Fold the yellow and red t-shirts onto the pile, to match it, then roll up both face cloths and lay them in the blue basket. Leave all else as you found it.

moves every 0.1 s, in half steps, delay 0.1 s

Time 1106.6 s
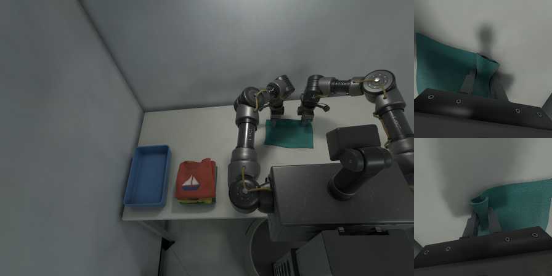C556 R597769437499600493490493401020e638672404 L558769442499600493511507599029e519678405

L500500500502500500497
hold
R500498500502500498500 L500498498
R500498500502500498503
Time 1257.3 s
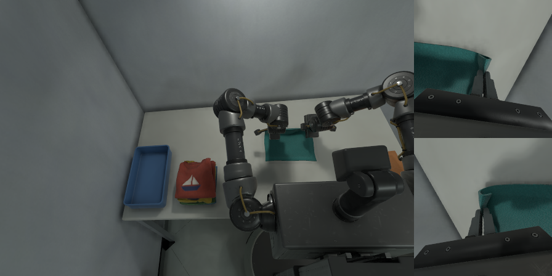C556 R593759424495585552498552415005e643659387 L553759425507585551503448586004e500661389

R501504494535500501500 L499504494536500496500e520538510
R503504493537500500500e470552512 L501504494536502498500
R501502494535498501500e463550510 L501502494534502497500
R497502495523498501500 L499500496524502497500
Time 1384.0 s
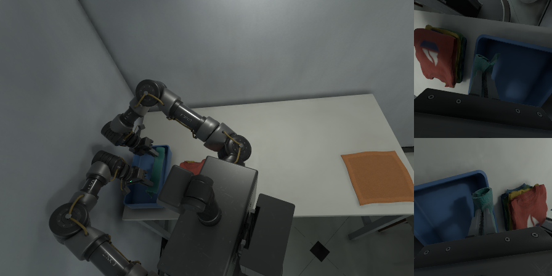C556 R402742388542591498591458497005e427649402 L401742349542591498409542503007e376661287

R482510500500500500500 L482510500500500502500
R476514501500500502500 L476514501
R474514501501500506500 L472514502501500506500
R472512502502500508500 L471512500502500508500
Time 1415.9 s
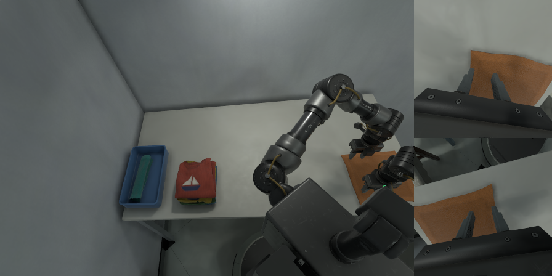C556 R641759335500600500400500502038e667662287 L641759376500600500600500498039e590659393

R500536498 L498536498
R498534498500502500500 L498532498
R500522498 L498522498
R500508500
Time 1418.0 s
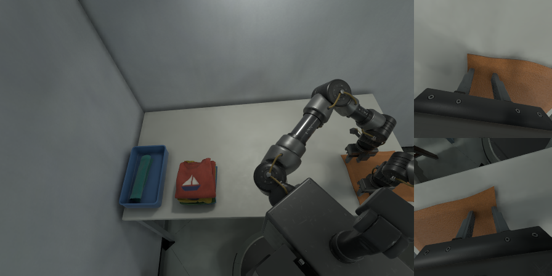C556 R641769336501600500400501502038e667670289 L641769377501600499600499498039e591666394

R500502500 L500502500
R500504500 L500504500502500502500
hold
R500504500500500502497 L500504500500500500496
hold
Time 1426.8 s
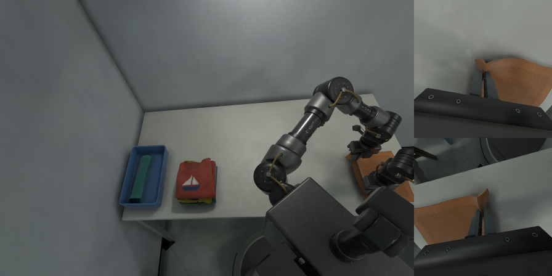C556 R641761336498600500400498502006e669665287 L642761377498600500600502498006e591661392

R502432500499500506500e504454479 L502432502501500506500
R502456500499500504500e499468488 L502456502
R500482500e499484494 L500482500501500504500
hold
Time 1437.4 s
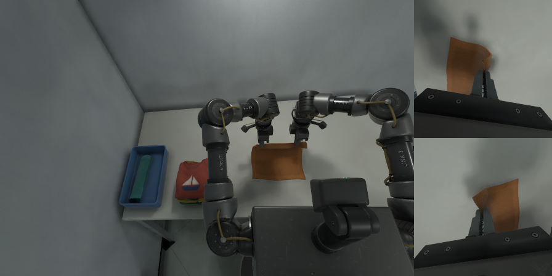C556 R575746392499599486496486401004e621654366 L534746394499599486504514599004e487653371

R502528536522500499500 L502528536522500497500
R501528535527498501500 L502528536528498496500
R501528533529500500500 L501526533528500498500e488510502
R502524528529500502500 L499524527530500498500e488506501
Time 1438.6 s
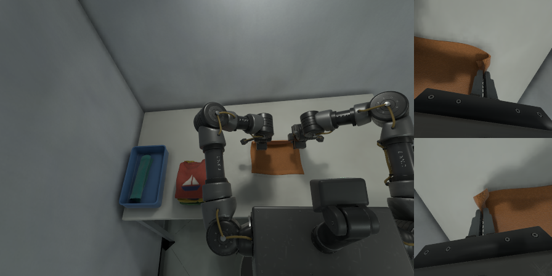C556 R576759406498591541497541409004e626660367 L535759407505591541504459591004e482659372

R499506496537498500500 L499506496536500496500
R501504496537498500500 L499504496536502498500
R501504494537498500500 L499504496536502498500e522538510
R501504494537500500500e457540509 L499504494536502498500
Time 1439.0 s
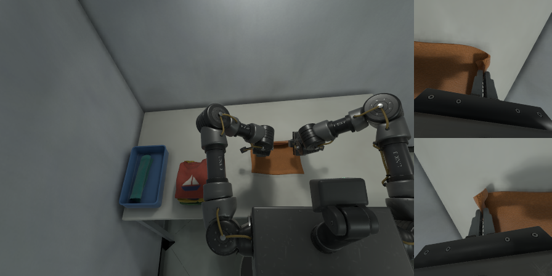C556 R575760405497579562497562421004e623663368 L534760407508579561503438579004e485662374

R499502494535500499500 L499502494534500497500
R499500496522500499500 L501500496524500497500
hold
hold
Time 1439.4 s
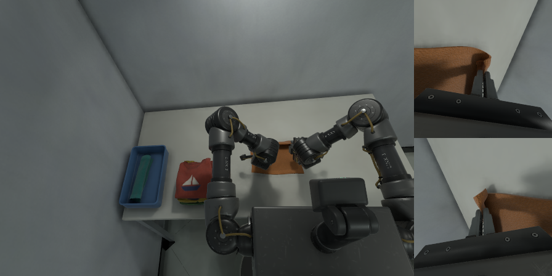C556 R575760404496564577497577436004e615669370 L535760405510564576502423564004e492669375

R500500500502500500500
L498500500
hold
hold
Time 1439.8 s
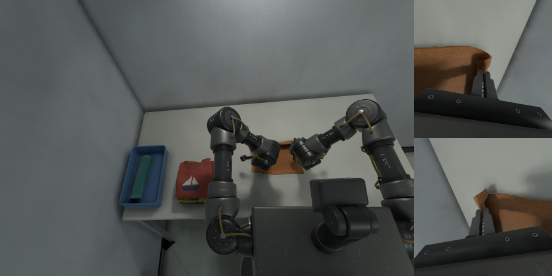C556 R575760404496563578497578437004e614670370 L535760405510563577502423563004e493670375

hold
hold
L498498500
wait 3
R500504500 L500504500502500502500
R500510498 L500508500
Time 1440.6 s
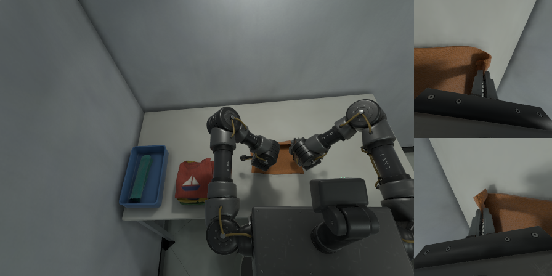C556 R575760404496563578497578437004e614670370 L534760405510563577502423563004e493669375

R499512496 L500512498
R501510496 L498510498
R501510496502498500500 L497510496502502500500
R501510494 L499510494
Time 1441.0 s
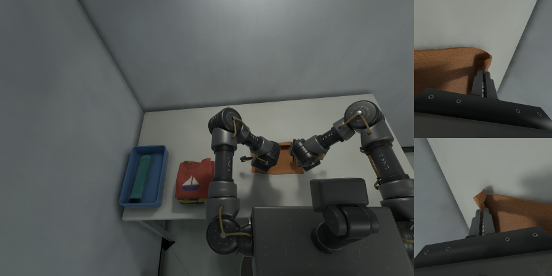C556 R575762403496563578497578437004e613671370 L534762405509563577503422563004e494671375

R500508492504500499500 L500510492504500499500
R500508490 L500508490
R500506490 L499506488
R500504490 L499504488
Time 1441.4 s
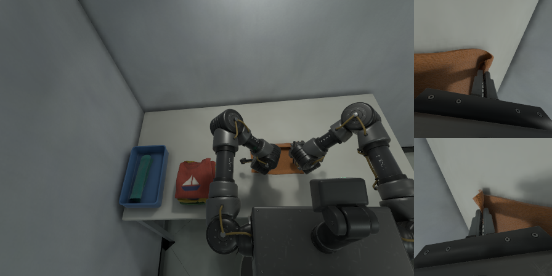C556 R575764402496562579498579438004e611674370 L534764403510561578503421562004e496674375

R499504486 L499504488e528504498
R501504485e473496498 L498504488e532496495
L498502492
hold
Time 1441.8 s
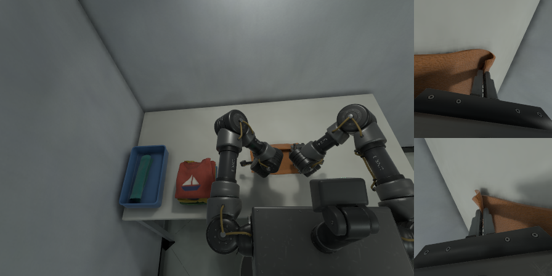C556 R575765399496562579498579438004e608674370 L534765401510561578503421561004e500674375

hold
L500500500
hold
hold
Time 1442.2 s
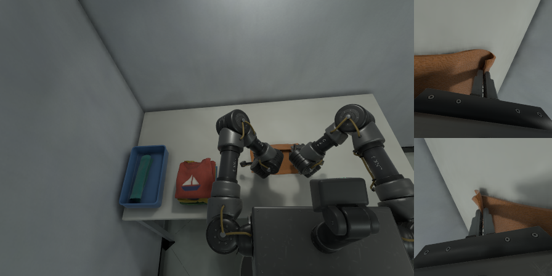C556 R575765399496562579498579438004e606674370 L534765400510561578503421561004e501674375

R500496502500500500510 L499496504500500500510
R499494506500500500509 L499494506500500500509
R499492506 L499492506
R501492504502500500506 L501494504502500500516
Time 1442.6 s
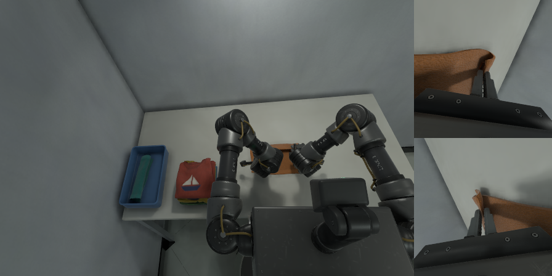C556 R575765399496562579498579438014e607673370 L534765401510562578503421562004e500673375

R500492502 L500494502
R500494500500500498508 L500496500500500500517
R499498494 L499496494
R499498486 L499498488
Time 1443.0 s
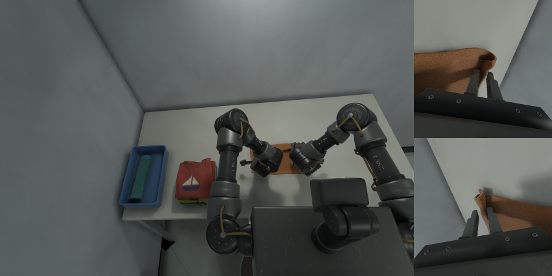C556 R575763400496561579498579439021e607672369 L534764401510561578503421561021e500672375

R500500480498500500500e479492496 L500498482498500500500e529492494
R500498482496500501503e480482494 L500498482496500501503e527486494
R501494487488500501500 L497492486488498502500e487470497
R500486492480500500500 L498488492478498503500e445460499
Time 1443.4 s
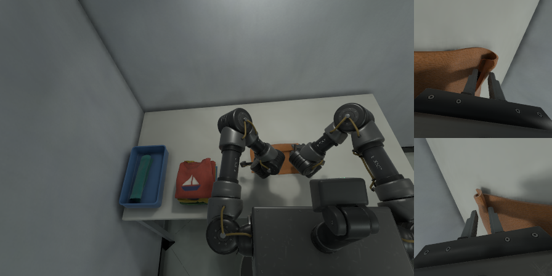C556 R575763397496563578498578437024e604671369 L534763398510562577503422562024e504671374

R499482496473502499500 L499482496472498502500
R497480496471502500503 L502480498472500502503
R500484498467500501500 L502484498470500502500
R500488500465500501500 L502488500466500503500
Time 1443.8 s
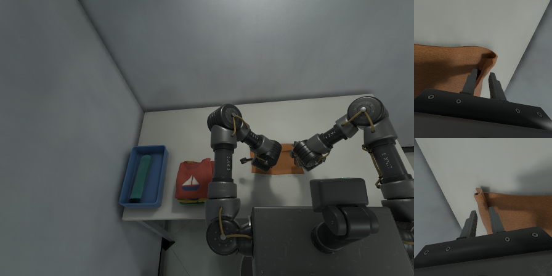C556 R575760396497574567498567426027e614664368 L534760397508574567503433574027e493663374

R501492506465500499500 L501492504464498504500
R500492510465502499500 L502494508464498504500
R499494513463502500500 L501494512464498504500
R501496512463502500503e514492497 L501494514464500504503
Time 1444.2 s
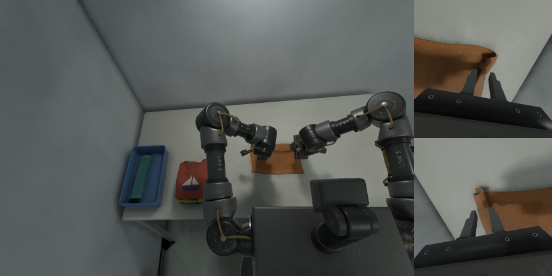C556 R575758396498588548497548412027e625660367 L534758398505588547504452588027e483659373

R501498512463500500500 L501496514464500504500
R503498514465500497500 L501500512464498504500
R501500512465500499500 L499502513466498503500
R501502512465502499500 L501502512466500503500
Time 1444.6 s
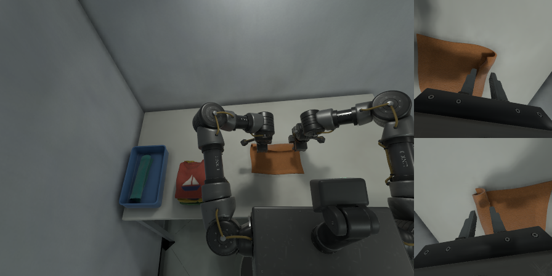C556 R575758399499597525497525403030e627659367 L534758401503597525504475597030e481659372

R501504512465502499500 L501502512466500505500e533506503
R501504512467500499500 L501504512466500505500e542508503
R501504514467500499500 L501504514466500503500
R501506512469500500500 L501506512468500503500
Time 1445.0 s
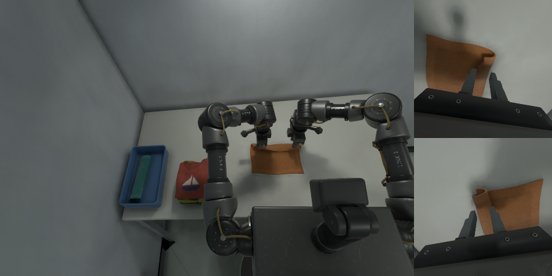C556 R575758402499600501497501400030e622662368 L534758403500600501504498600030e487661373

R500504508480500500500 L500504508480500502500
hold
hold
R500498498
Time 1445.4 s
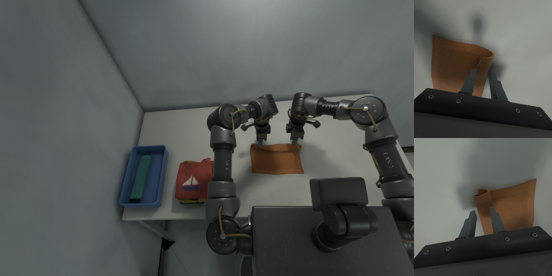C556 R576759404500599486497486401030e614665369 L534759405499599486504514599030e494664374

hold
R498506502498500500500 L500506502498498500500
R499518504496500501500 L503516504496498499500
R499526506496500501503 L505526503496500499503
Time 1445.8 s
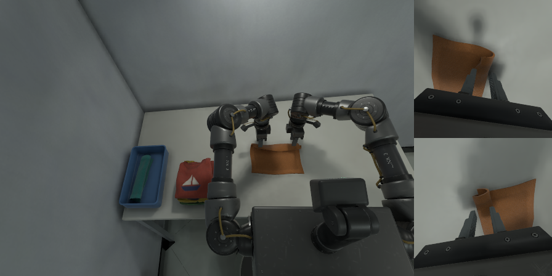C556 R575759404500599486497486401030e614666369 L534759405499599486504514599030e494664374

R499528506496500499500 L503528504496500499500
R498526502496502499497 L502526502496500501500
R500526498 L500526500
R502524498500500500496 L500524498498500500497
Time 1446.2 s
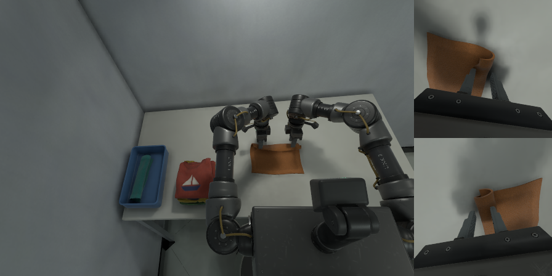C556 R575764405500599483497483401033e611671369 L535763406500599483504517599033e496669375

R502520498 L500520498
R500512498500500500496 L502512498
R499506496 L501508496500500500493
R499504496498500500496 L501504496500500500492
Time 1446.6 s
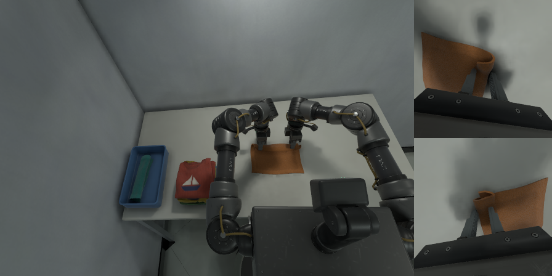C556 R575768404500598483496483402025e610673370 L535768405500598482504518598030e497672375

R501504496 L499506496
R501504496496500501495 L499506496498500500495
L499504494496500501500
R499504494496500499494 L499506494494500501495
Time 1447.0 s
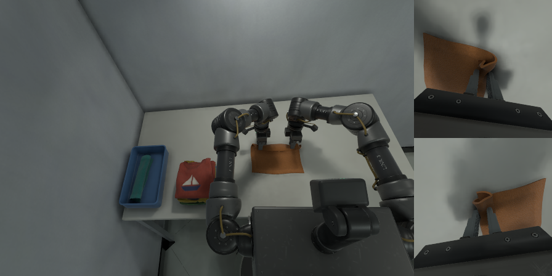C556 R575768403499598481496481402018e611673370 L535768405499598482504518598018e497671375

R499504494494500499500 L499506494494500499500
R499504494492500500495 L499506494494500499495
R501504496492500502500 L499504494492500502500
R501504496494500499497 L499506494492500502497
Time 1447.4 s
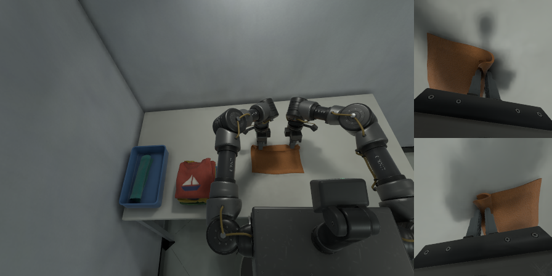C556 R575768402499597478496478403010e609674370 L535768404500598478504522598010e498672375

R501504496494500499500 L497506496494500501500
hold
hold
R502506500 L498506498498500500497
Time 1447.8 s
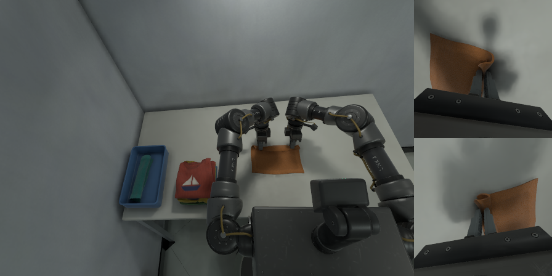C556 R575768402499597474496474403007e607675370 L535768403499597475504525597007e500673375

hold
hold
hold
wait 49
R502496500 L496496501502500502500
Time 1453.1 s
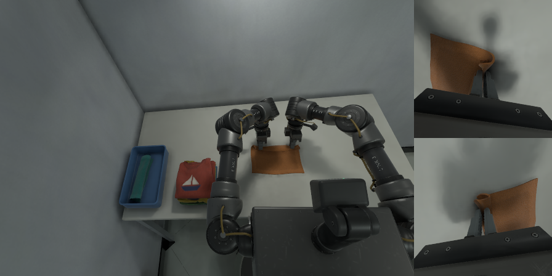C556 R575768402499597474496474403007e607675370 L535768403500597474504526596005e500673375

R504488501502500500500 L496488501
R504482501 L496480503502500502500
R503478504504500499500 L496480503502500502490
R504476507508500498500 L497478507508500500500
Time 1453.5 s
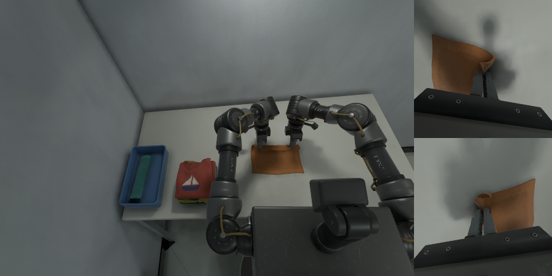C556 R575765402499597475496475403006e608673370 L535765403499597475504525597005e500671375

R502476510512500499500 L498478509512500499500
R502480510514500499500 L498478511516500501500
R502482510516500499500 L498482511516500501500
R502490510522500499500 L498488511522500499500
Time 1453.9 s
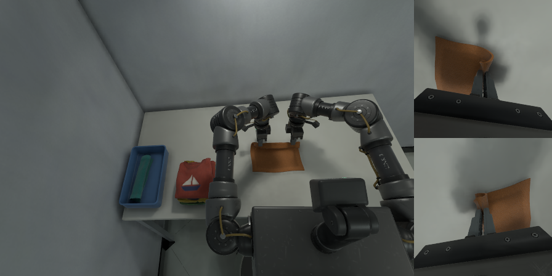C556 R575761404499598483497483402006e611669369 L535761405499599483504517599004e496667374

R502494510529500500500e542476497 L500494510526500499500
R502496510531500500500e540476496 L500496510530500498500
R502496510531500500500 L500496510532500497500e464480495
R502496510531500500500 L498496511534500497500
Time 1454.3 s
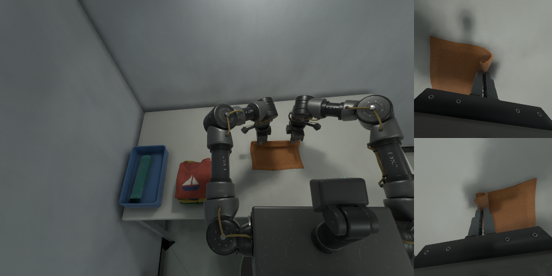C556 R576760406500600498497498400005e618665369 L535760407500600498504502600004e490664374

R502496508531500500500 L498498509532500497500
R501498506533500501500 L499500506532500497500
R501502504535500501500 L501500504534500495500
R500502502535500501500 L500502502536502495500
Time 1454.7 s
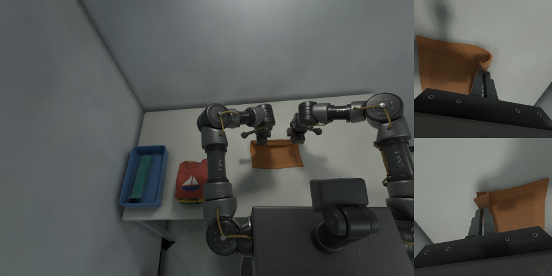C556 R576759407499597522497522403005e624662368 L535759409502598522504478597004e484661373

R502504498533500501500 L500502498536502495500
R501504496533498501495 L499504496534502497500
R501506494533498501500 L499504494534500497500e506502501
R501504494535498501500 L499506494534500497500
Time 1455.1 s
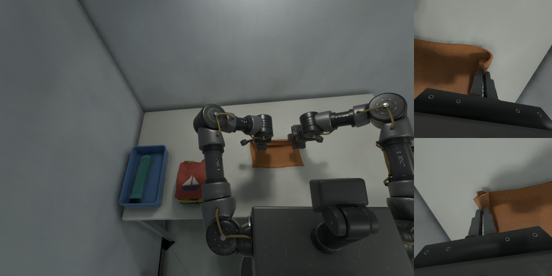C556 R576760407498590544497544410004e627663368 L535760408506590544504456590004e481662373

R501504494537500500500e476506503 L499504494536502496500
R501502496537500500500 L499504494536502496500
R501502494537498500500 L497504495536502496500e528532508
R501504494536498498500 L499502494536500498500e531546510
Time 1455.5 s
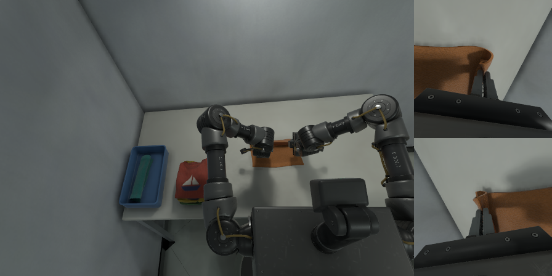C556 R576761406497578562497562422003e623664369 L535761407508578562503438578004e484664374

R500504492535498499500 L501502494535500499500
R499502494522500499500 L501502496524500499500
L500500498
hold
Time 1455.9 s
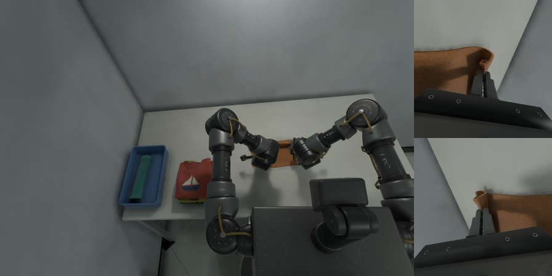C556 R576761404496563577498577437003e614669369 L535761406510563577502422563004e491672375

hold
hold
R500504500 L500504500
R500508500 L500508498
R500510498502500502500 L499510496
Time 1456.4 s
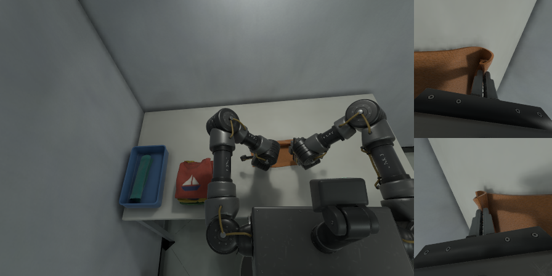C556 R576761404496563577498577437003e613669369 L535761406509563577502422563004e492672375

R499508496 L499508496
R501508494 L501508494
R501506494 L500508492500502500500
R500506492 L500506490
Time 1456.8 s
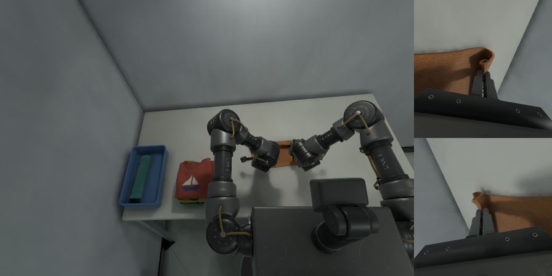C556 R575763404496563578497578437003e613671370 L535763405509563577502422563004e493674376

R500506490 L498504490
R499506488 L500504490
R499504488 L500504490
R499502486 L499504488
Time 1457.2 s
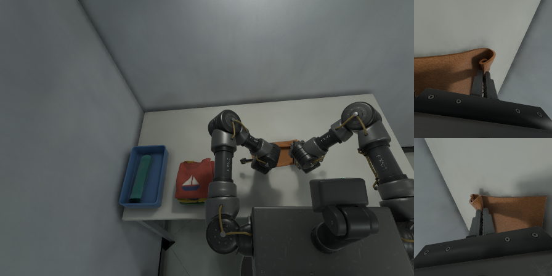C556 R575764402496563578497578437003e611673370 L535764403510563577503423563004e494675376

R499502488 L498502488
L498502492
R502500498
L500500500
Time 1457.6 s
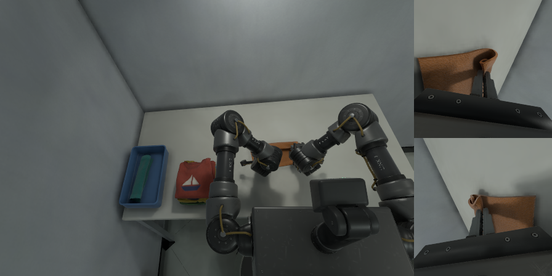C556 R575765400496563578497578437003e609673370 L535765401510563577503423563004e496675376

hold
hold
L500496502502500500510
L499494504500498498500
L499492506
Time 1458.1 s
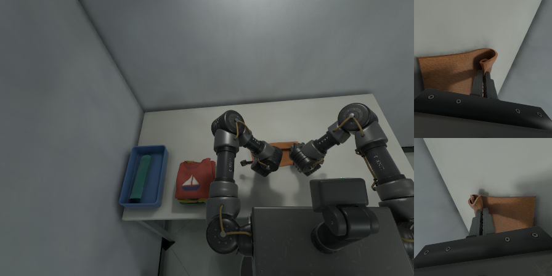C556 R575765400496563578497578437003e609673370 L535765401510563577503422563008e496675376

L499492504500500500508
L500494502500500500500
L500494498498500500500
L500496492492500500500
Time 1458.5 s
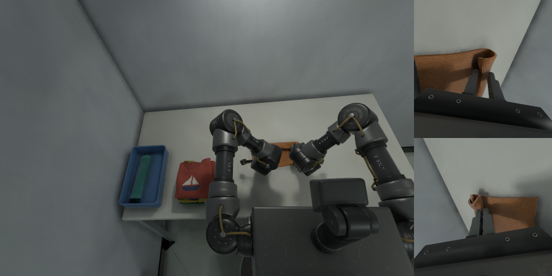C556 R575765400496563578497578437003e609673370 L534763402510563577502423564022e495674376

L498496482486500501500
L497498478482500502500
L499496476482500502503
L501490484478498503500
